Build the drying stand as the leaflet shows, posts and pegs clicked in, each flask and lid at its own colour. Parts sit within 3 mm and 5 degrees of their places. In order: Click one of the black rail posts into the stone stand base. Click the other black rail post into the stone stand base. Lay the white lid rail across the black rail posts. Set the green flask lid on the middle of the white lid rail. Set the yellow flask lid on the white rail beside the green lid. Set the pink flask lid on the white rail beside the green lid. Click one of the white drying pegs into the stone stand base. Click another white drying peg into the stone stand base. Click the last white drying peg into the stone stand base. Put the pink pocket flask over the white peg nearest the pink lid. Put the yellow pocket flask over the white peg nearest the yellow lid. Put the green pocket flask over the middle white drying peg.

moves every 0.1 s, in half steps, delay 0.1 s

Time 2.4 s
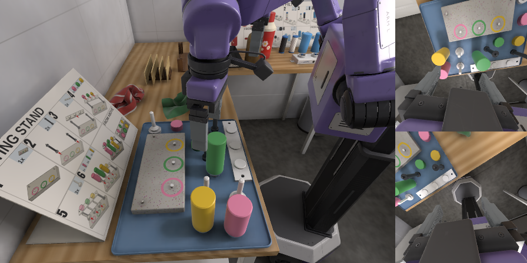C541 R547557418500600500531500595094e601504483 L506569332500600500531500595094e578500373

hold
R500494500 L500494500
R500482500e500482500 L500482500e500482500
R500462500e500464500 L500462500e500464500
R500444500e501448498 L500444500e501448498
R503436500e501444498 L502436501e501444498
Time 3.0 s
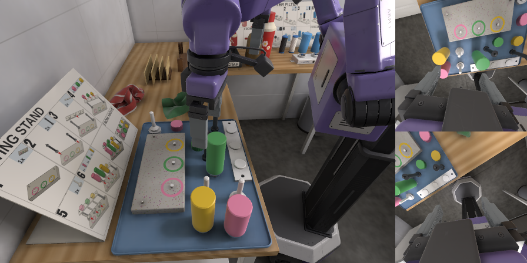C541 R547554418500600500531500595094e601502482 L506566332500600500531500595094e578497373

R502438501e501444498 L502438501e501444498
R500442500e501444498 L500440500e501444498
R500446500e500446500 L500446500e500446500
R500454500e499448502 L500454500e497448500
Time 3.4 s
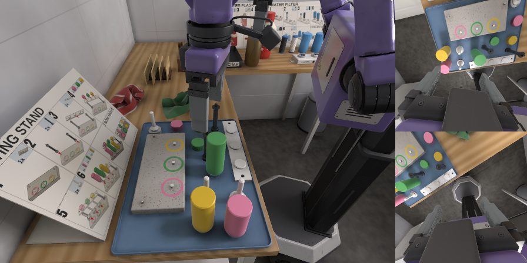C541 R547544418500600500531500595094e601492482 L506556332500600500531500595094e578488373

Re498460503 L500472500e496460502
R500488500
hold
L500500500
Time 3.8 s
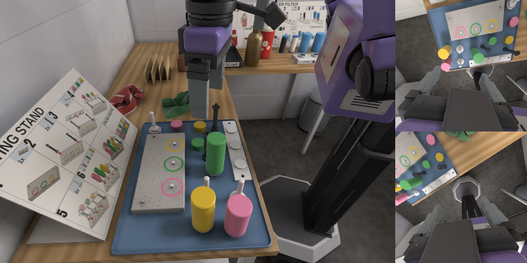C541 R547538418500600500531500595094e601485483 L506550332500600500531500595094e578481373

hold
hold
R501498508500502500500 L502500514500502500460
R499498517500506500500 L503504530500506500460
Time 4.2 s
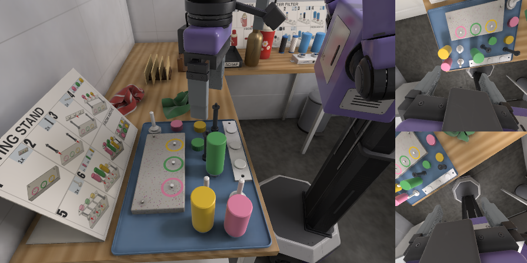C541 R547538418500600500531500595094e601485483 L506550332500600500531500595094e578481373

R497500538500510500500 L502524557500516500468e521496509
R494500554500516500500 L502548580500526500500e526492502
R496500575500522500500 L504570596500534500500e526490495
R496498588500526500500 L505582602500538500500e518490486
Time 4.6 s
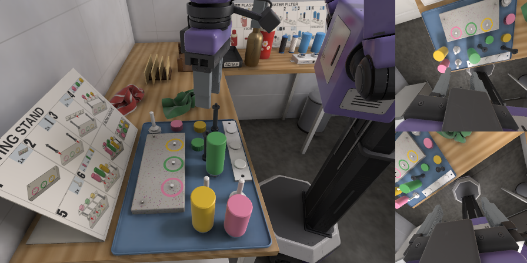C541 R546538423500600500536500593094e602485486 L506553339500600500538500592048e580480374

R502500600500528500500 L506588600500540500500e507490475
R506500605500530500500 L504594596500542500500e491494478
R512500607500530500500 L505602586502542501500e474498475
R517500603501530498500 L503610572502540501500e458508486
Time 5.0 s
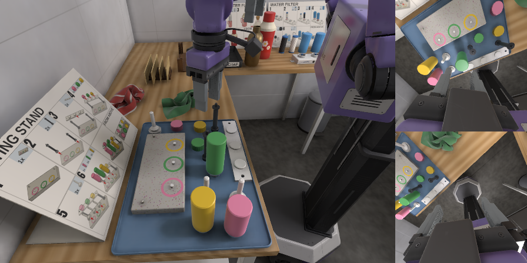C541 R546538439500600499550501587094e608486496 L507568356500600499558500581048e582479372

R518500595501526498500 L502608550502530501500
R518500579501522498500 L501598528502518501500
R514498558502516501500 L502574511
R511498538503512500500e519512525 L500550503
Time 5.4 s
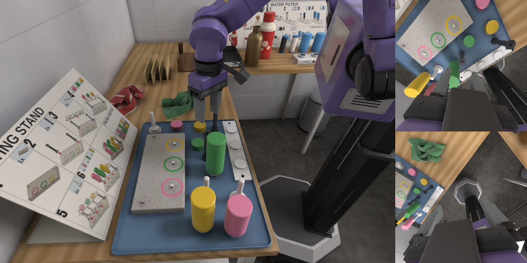C541 R549538455500600499563501578094e617488505 L507586366500600500573500569048e575481370

R507498520 L500526500
hold
R502500501500500500500
R500500500
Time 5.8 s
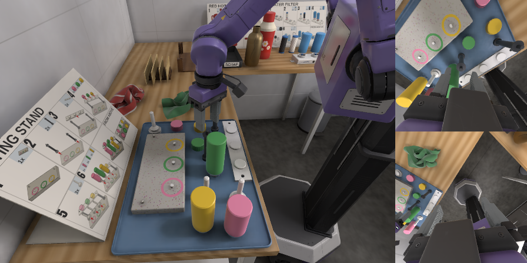C541 R551538460500600500567500574094e619490508 L507592367500600500573500568048e571482371

hold
L500500500
L500514500
L499532502
L499556502
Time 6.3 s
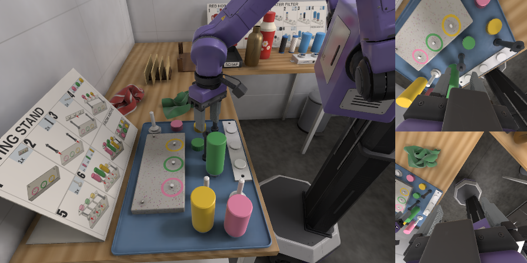C541 R551538460500600500567500574094e619490508 L507593367500600500573500568048e571483371

L497572500
L498570499
L500560500
L501542498
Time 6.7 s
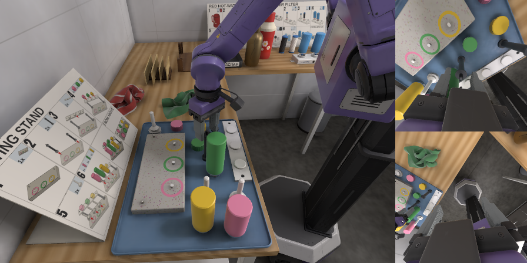C541 R551538460500600500567500574094e619490508 L507603367500600500573500568048e563486371

L503528500
L500516500
hold
L500502500
